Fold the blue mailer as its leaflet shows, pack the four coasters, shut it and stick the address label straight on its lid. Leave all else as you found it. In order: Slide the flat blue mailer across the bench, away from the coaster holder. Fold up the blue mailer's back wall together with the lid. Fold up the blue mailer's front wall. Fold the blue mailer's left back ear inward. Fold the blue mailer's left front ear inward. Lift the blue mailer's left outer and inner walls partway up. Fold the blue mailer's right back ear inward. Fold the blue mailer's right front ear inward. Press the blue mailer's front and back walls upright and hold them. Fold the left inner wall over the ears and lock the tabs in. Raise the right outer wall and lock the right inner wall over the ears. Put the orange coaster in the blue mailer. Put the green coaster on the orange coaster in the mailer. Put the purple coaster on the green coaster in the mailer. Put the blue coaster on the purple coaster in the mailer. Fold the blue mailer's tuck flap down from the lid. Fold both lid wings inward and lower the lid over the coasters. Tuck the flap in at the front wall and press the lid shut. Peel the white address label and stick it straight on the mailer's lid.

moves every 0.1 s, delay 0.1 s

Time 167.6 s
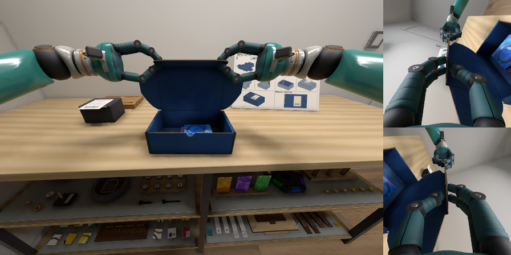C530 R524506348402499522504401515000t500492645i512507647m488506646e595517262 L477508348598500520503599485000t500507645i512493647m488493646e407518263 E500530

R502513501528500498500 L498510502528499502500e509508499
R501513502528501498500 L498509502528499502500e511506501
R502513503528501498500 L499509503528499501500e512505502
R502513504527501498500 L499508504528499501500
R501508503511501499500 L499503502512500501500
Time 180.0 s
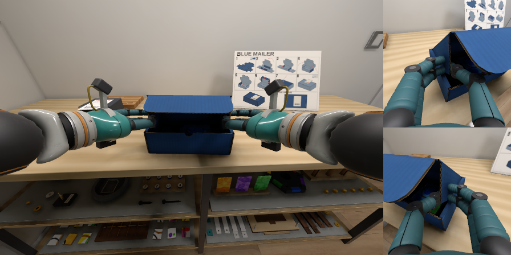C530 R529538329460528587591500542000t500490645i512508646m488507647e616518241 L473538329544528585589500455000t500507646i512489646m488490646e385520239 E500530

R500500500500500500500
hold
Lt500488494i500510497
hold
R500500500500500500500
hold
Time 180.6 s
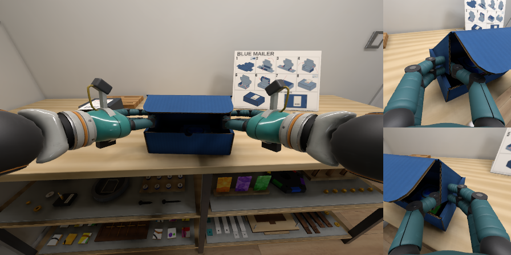C530 R528538329460527588591500541001t500490645i512508646m488507647e616519240 L473538329544528585589500455000t500506646i512489646m488490646e385520239 E500530

hold
L500504501
hold
Rt500506497i500495498m500496498
Rt500499500i500499500m500499500 L500504501499500501500
Rt500498500i500502500m500501500
Rt500497500i500503500m500503500
Rt500497500i500504500m500504500
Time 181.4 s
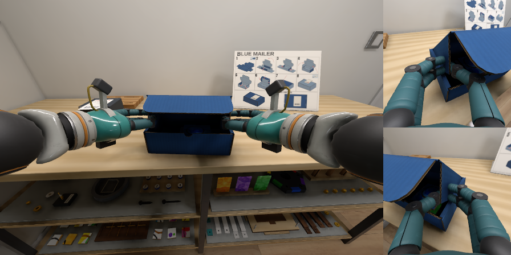C530 R528538328460527587591500542004t500488646i512510646m488508647e616519240 L473538329544528585589500455000t500506646i512489646m488490646e385520239 E500530

Rt500493500i500508500m500511499
Rt500485500i500518500m500519499
Ri500516500
Rt500490500i500511500
Lm500504499
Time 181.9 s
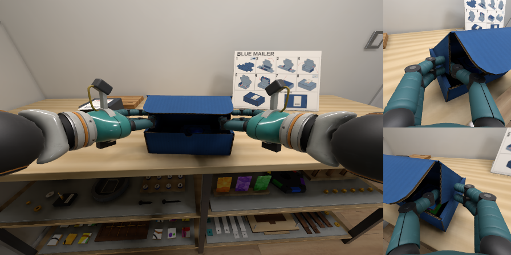C530 R528538329460527587591500542037t500473646i512527646m488527646e616519240 L473539329544528585589500455000t500506646i512489646m488490646e385520239 E500530

Rm500501500
hold
R503500493499499499500
R506500480498498498500e509501484
R512498476496495495500e516495480
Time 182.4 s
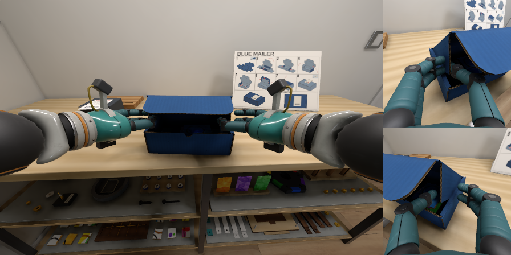C530 R530538323459531586590499544040t500471646i512528646m488528646e618518237 L473539329544528585589500454000t500506646i512489646m488490646e385520239 E500530

R516495481494491492500
R517492489494489489500
R518492494493488488500
R514489500492487488500
R506480505491486487500e508438523
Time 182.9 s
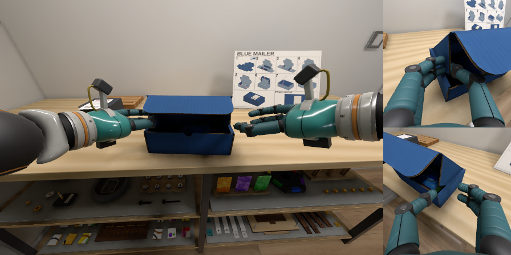C530 R538534319451548573579490560040t500471646i512528646m488528646e630494239 L473539329544528585589500455000t500506646i512489646m488490646e385520239 E500530

R500474509490485486500e499438527
R498472509490485486500
R498472510490485486500
R494472510490485485500
R485472511489483483500 Lt500487493
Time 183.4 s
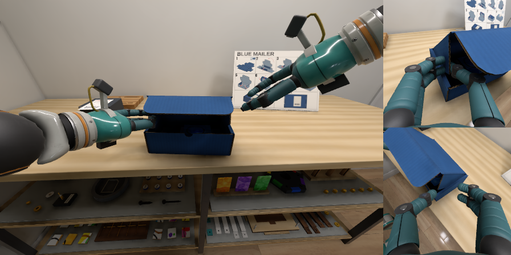C530 R536518324451574546554484583040t500471646i512528646m488528646e626465253 L473539329544528585589500455000t500506646i512489646m488490646e385520239 E500530

R472476508489481483500
R458485505490483485500
R448493503491485486500
R445497503491486487500
R444498503492487487500
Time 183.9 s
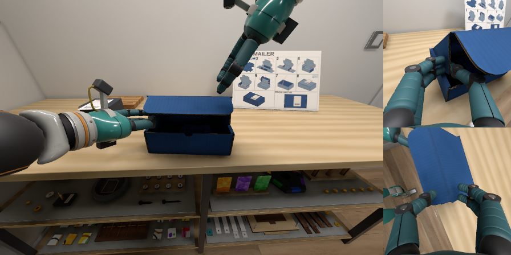C530 R512513326464592517523491597040t500471646i512528646m488528646e601459276 L473539329544528585589500455000t500506646i512489646m488490646e385520239 E500530

R445499503493488488500e429492530
R446503503493488489500e427494522
R452514503494490490500
R462521502496492492500
R479523501
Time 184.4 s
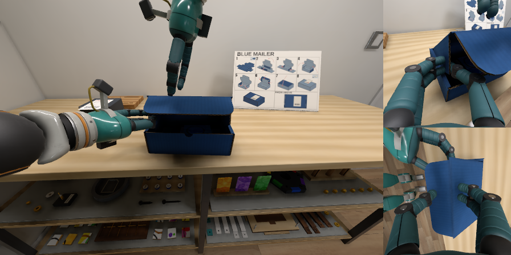C530 R489518327479598501504500600040t500471646i512528646m488528646e565459287 L473539329544528585589500455000t500506646i512489646m488490646e385520239 E500530

R492517501
hold
R500504499
hold
Rm500499501
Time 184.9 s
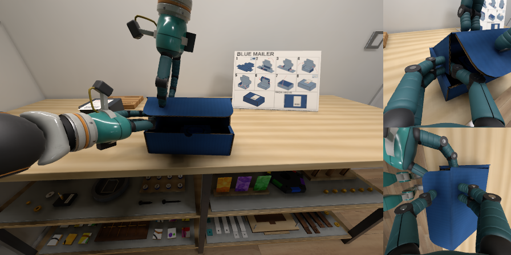C530 R487522328480598502504499600041t500471646i512528646m488529646e562462287 L473539329543529585589500455000t500507646i512489646m488490646e385521239 E500530

Lt500492496i500506498m500502499
Lt500499500i500501500m500501500
Lt500501500i500499500m500499500
Lt500502500i500497500m500497500
Lt500503499i500496500m500495500
Lt500508499i500493500m500493500
Lt500517499i500485500m500486500
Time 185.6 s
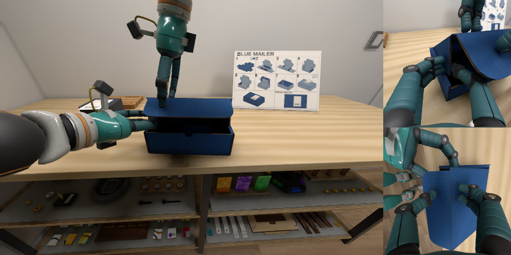C530 R487522327480598502504499600040t500471646i512528646m488528647e562462287 L473539329543529585589500455011t500513645i512484646m488485646e385520239 E500530

Lt500523500i500478501m500479500
L500500500t500527500i500473501m500475500
Lt500521500m500480500
Li500490500m500488500
hold
